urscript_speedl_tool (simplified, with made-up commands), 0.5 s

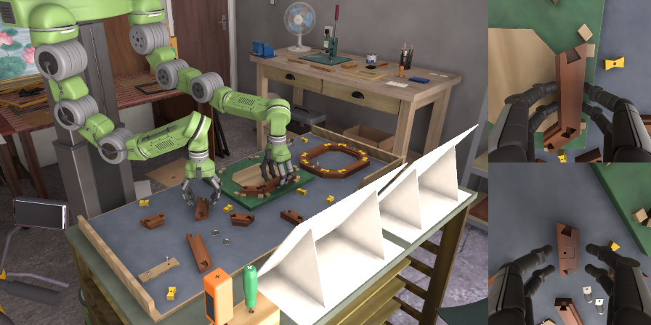R -147 695 1083, 0 100 0, 100 0 3, 50, tips 18 -33 146, 18 33 146, -18 33 146, -18 -33 146. L 101 703 1208, 0 100 0, 65 0 -76, 34, tips 18 25 146, 18 -26 146, -18 -25 146, -18 25 146. Base. Camera 1633, -1 46 89, 100 2 0

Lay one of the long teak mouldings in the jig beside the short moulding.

right: speedl(in_tool([0.000, -0.001, 0.012, 0.00, 0.00, 0.00]), a=5)
right: rq_move(153)
right: set_thumb([0.000, 0.000, 0.000])
right: set_index([0.000, 0.000, 0.000])
right: set_middle([0.000, 0.000, 0.000])
right: set_ring([0.000, 0.000, 0.000])
left: speedl(in_tool([-0.001, 0.000, 0.006, 0.00, 0.00, 0.00]), a=5)
left: rq_move(215)
left: set_thumb([0.000, 0.021, 0.006])
left: set_index([0.000, -0.029, 0.009])
left: set_middle([0.000, -0.029, 0.009])
left: set_ring([0.000, 0.028, 0.009])
set_base([0.000, 0.000, 0.000])
